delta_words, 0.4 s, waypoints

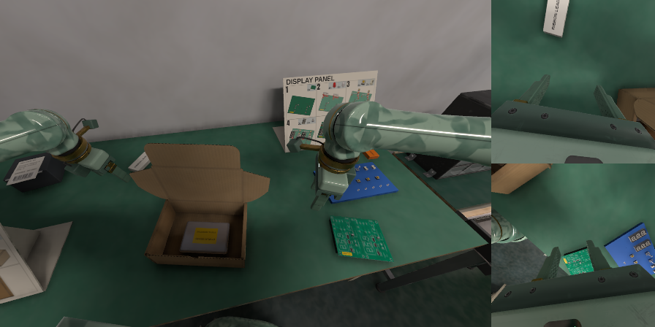R 177 384 249, -1 100 0, 25 0 97, 50. L -402 421 348, 7 97 23, 96 0 -28, 85. Base. Camera 1349, 0 73 68, 100 0 0

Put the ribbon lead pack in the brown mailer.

R right 0 L left 25 down 17 away 165 tipaway 12 tipright 3 B500500500
